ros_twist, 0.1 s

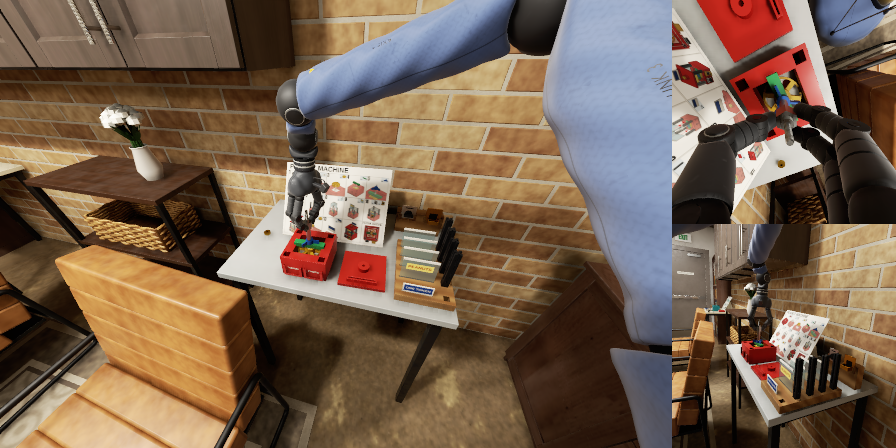R 713 133 156, -4 4 -100, -80 60 5, 13, tips 0 -19 176, 15 21 178, -15 12 175. Base. Head 4 37. Camera 137 -3 585, 80 6 -60, 7 -100 -1

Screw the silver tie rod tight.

twist: {linear: {x: 0.005, y: -0.008, z: -0.002}, angular: {x: 0.01, y: -0.05, z: -1.84}}
gripper: {position: 0.000}
thumb: {thumb_x: 0.000, thumb_y: 0.000, thumb_z: 0.000}
index: {index_x: 0.000, index_y: 0.000, index_z: 0.000}
middle: {middle_x: 0.000, middle_y: 0.000, middle_z: 0.000}
cmd_vel: {linear: {x: 0.000, y: 0.000}, angular: {z: 0.00}}
head: {pan: 0.00, tilt: 0.00}
